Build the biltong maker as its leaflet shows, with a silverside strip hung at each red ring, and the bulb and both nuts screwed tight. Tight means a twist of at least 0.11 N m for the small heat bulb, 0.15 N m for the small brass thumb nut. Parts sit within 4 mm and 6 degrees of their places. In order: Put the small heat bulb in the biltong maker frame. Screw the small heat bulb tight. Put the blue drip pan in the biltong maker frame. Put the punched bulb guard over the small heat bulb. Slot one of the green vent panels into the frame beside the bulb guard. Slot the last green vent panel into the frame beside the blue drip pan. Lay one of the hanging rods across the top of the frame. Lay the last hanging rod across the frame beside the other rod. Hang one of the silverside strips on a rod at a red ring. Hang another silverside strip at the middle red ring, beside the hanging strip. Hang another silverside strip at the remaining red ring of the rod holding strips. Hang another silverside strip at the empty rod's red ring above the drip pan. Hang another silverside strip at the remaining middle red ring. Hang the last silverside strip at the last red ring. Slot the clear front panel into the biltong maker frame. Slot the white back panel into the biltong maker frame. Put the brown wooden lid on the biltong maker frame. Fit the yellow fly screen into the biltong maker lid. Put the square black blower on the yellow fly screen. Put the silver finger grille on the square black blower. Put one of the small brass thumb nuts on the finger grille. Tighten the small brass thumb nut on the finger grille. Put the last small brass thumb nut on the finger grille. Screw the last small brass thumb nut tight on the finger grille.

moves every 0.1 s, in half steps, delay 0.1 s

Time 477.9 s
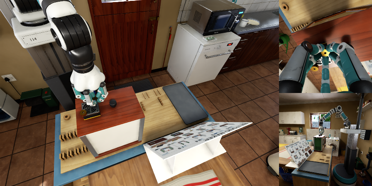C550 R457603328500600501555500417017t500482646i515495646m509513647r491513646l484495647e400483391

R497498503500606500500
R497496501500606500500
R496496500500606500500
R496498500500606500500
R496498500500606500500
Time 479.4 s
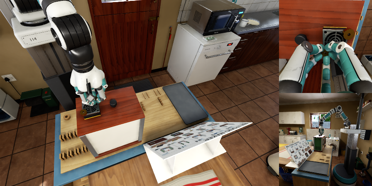C550 R456603328500600500418500557017t500483646i514492646m511510646r493515646l483497646e400483391

Rt500506497i491508495m492494495r503489495l512499495
Rt500503499i497505498m495498498r500494498l506498498
Rt500499500i501500500m501500500r499500500l500500499
Rr499500500l500499500
Rt500499500i501500500m500500499l500499500
Rt500499500i501500500m500501500r499500500l500499500
Rt500498500i502500500m500502500r498500500l499499500
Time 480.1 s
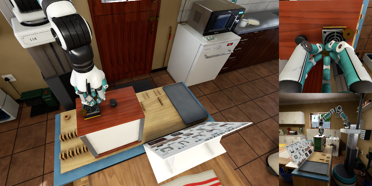C550 R457603328500600501419499558021t500482646i515491647m513512647r492518647l481497647e400483391

Rt500496500i504499500m502504500r497502499l496498500
Rt500497500r497503499l496498500
Rm502502500r498502499
Ri503500500m501503500r498501500l499499500
Rt500499500i502502500m500503500r498499500l500498500
Ri502502500
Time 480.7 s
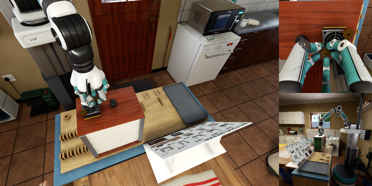C550 R457603328500600500419500558028t500478646i519490647m515516647r489520646l477495647e400483391

Rm499501500
Ri501501500m499501500r499500500
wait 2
R496490500t500497500i503499500m501502500r498502500l498499499
R496478500m502502500
R496466500m502502500
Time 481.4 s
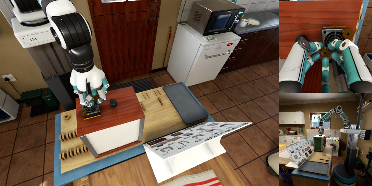C550 R456602328500600501419499558032t500476646i523492647m514519647r486520646l477493646e400483392

R496460500l499499500
R497458501
R497460501
R497474501
R496490500
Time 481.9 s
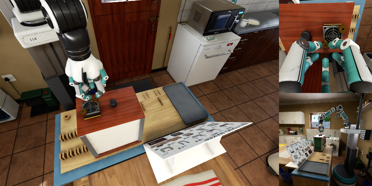C550 R457592328500600500419500558036t500474646i524492647m515521647r485521646l476492646e398479395

hold
hold
R495496513500482500500t500498500i502500500m501502500r499502500l498499500
R493492525500462500500t500494500i505499500m503504500r497504500l495498500
R492488533500448500500t500491500i508497500m505507500r495507500l492497500
R490488537501440498500t500490500i510497500m506509500r494509500l490497500
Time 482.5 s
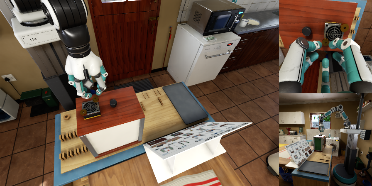C550 R456591331500600500412499547040t500472646i526492647m516522647r484522646l474491646e397478397

R491488540501434498500t500489500i511496500m507509500r493509500l489497500
R490488539500434500500t500492500i509497500m505508500r494508500l491497500
R490488537500434500500t500495500i506498500
R491488540500436500500
R491488540500436500500m501501500
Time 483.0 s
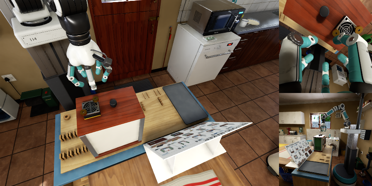C550 R455588341500600500400500490068t500458646i540487647m524534647r475534646l461487646e393474403

R491488540500434500500
R491488540502434501500
R490488539502436501500
R490488539501436498500
R491488540501434498500
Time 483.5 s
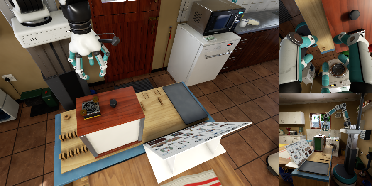C550 R453586351500600500424500435070t500457646i541487647m525535647r475535646l460487646e389470410

R491488540500434500500
R490488539502436501500
R491488540502436501500
R490488537500434500500
R490488539500434500500
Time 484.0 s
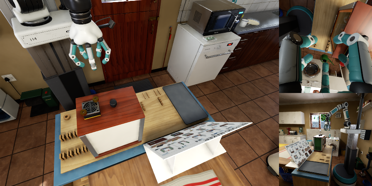C550 R452583362500600500480500402070t500457646i541487647m525535647r475535646l460487646e383467418

R491488540500436500500
R491488540502436501500
R492488538502438501500
R492490533501444498500
R492492527501452498500
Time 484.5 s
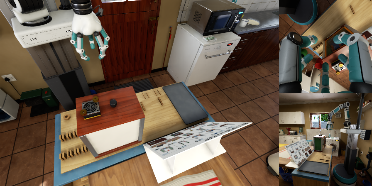C550 R450580372500600500533500406070t500457646i541487647m525535647r475535646l460487646e379465422

R492492521500466500500
R495494513500478500500
R495498507502488501500
R497498503
hold
